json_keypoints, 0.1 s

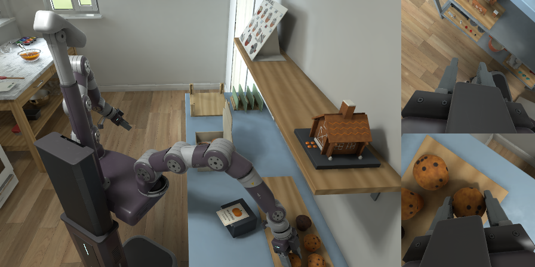R 106 -782 50, -9 -48 -87, -98 19 0, 59. L 365 251 138, 52 -24 -82, -43 -90 -1, 38. Base. Camera -525 -769 997, 70 42 -58, 52 -86 0
{"right": {"points": [117.2, -724.1, 154.4, 144.8, -789.5, 49.9, 67.4, -774.6, 49.9]}, "left": {"points": [301.8, 280.4, 235.6, 352.1, 225.2, 137.3, 377.2, 277.5, 137.9]}, "base": [0.0, 0.0, 0.000]}

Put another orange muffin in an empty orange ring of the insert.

{"right": {"points": [114.4, -719.5, 194.6, 142.7, -785.5, 90.7, 65.7, -770.6, 89.9]}, "left": {"points": [301.8, 280.6, 235.5, 352.1, 225.2, 137.3, 377.3, 277.6, 137.9]}, "base": [0.1, -0.1, 0.000]}
